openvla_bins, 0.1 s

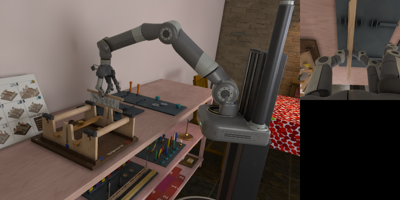R -272 -41 1433, -9 95 31, 51 -22 83, 4, tips 0 -15 175, 30 108 170, 0 13 177, -30 105 172. Base. Camera 543, 9 -95 -30

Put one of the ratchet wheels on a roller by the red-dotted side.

135 121 137 128 129 129 0 128 128 128 128 128 128 128 128 128 128 128 128 128 128 128
